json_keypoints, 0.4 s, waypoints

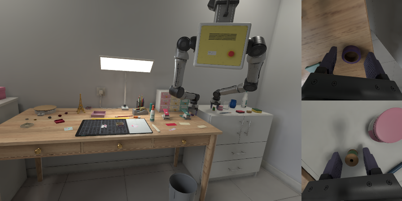R 567 -123 841, 37 1 -93, 3 -100 0, 50. L 395 102 783, 0 2 -100, 0 -100 -2, 64. Base. Camera -1164 146 1221, 94 25 -22, 27 -96 7
{"right": {"points": [522.0, -124.4, 952.5, 565.6, -88.0, 841.2, 567.9, -157.7, 841.2]}, "left": {"points": [394.6, 99.7, 903.3, 394.8, 60.2, 782.5, 394.7, 144.2, 784.2]}, "base": [0.0, 0.0, 0.000]}

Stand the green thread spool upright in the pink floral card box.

{"right": {"points": [521.9, -124.4, 952.7, 566.0, -102.0, 841.4, 567.4, -143.7, 841.4]}, "left": {"points": [394.6, 99.9, 903.5, 394.7, 73.9, 782.9, 394.6, 130.9, 784.1]}, "base": [-0.1, 0.1, 0.000]}
